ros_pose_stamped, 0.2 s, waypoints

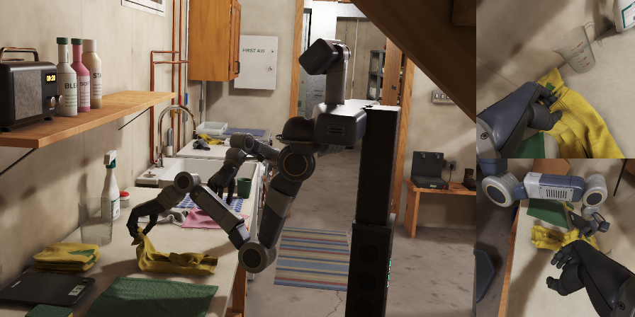R 385 -11 152, 0 0 -100, 26 96 0, 26, tips 15 26 124, 21 67 125, 4 67 125, -13 68 122, -28 70 109. L 566 224 95, 17 4 -98, -95 -26 -17, 0, tips 17 -43 122, 22 -60 125, 4 -58 124, -12 -53 122, -28 -55 110. Base. Camera -256 1576 673, 34 -92 -20, -93 -36 4
right_pose: {position: {x: 0.3853, y: -0.0110, z: 0.1521}, orientation: {x: -0.133, y: -0.991, z: 0.002, w: 0.001}}
right_gripper: {position: 0.0257}
right_thumb: {thumb_x: 0.0151, thumb_y: 0.0262, thumb_z: 0.1243}
right_index: {index_x: 0.0213, index_y: 0.0669, index_z: 0.1249}
right_middle: {middle_x: 0.0037, middle_y: 0.0670, middle_z: 0.1254}
right_ring: {ring_x: -0.0127, ring_y: 0.0677, ring_z: 0.1215}
right_little: {little_x: -0.0276, little_y: 0.0701, little_z: 0.1095}
left_pose: {position: {x: 0.5663, y: 0.2235, z: 0.0949}, orientation: {x: -0.791, y: 0.606, z: -0.056, w: 0.066}}
left_gripper: {position: 0.0004}
left_thumb: {thumb_x: 0.0171, thumb_y: -0.0434, thumb_z: 0.1222}
left_index: {index_x: 0.0221, index_y: -0.0597, index_z: 0.1254}
left_middle: {middle_x: 0.0043, middle_y: -0.0579, middle_z: 0.1245}
left_ring: {ring_x: -0.0122, ring_y: -0.0534, ring_z: 0.1216}
left_little: {little_x: -0.0280, little_y: -0.0552, little_z: 0.1096}
base: {forward: 0.0000, left: 0.0000, turn_left: 0.000}

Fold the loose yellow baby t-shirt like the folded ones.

right_pose: {position: {x: 0.3857, y: -0.0109, z: 0.1520}, orientation: {x: -0.133, y: -0.991, z: 0.002, w: 0.001}}
right_gripper: {position: 0.0256}
right_thumb: {thumb_x: 0.0152, thumb_y: 0.0263, thumb_z: 0.1243}
right_index: {index_x: 0.0214, index_y: 0.0668, index_z: 0.1249}
right_middle: {middle_x: 0.0036, middle_y: 0.0670, middle_z: 0.1254}
right_ring: {ring_x: -0.0127, ring_y: 0.0678, ring_z: 0.1215}
right_little: {little_x: -0.0275, little_y: 0.0703, little_z: 0.1095}
left_pose: {position: {x: 0.5485, y: 0.2194, z: 0.1040}, orientation: {x: -0.789, y: 0.604, z: -0.071, w: 0.089}}
left_gripper: {position: 0.0000}
left_thumb: {thumb_x: 0.0191, thumb_y: -0.0708, thumb_z: 0.1073}
left_index: {index_x: 0.0202, index_y: -0.0410, index_z: 0.1178}
left_middle: {middle_x: 0.0046, middle_y: -0.0501, middle_z: 0.1207}
left_ring: {ring_x: -0.0122, ring_y: -0.0533, ring_z: 0.1215}
left_little: {little_x: -0.0279, little_y: -0.0556, little_z: 0.1096}
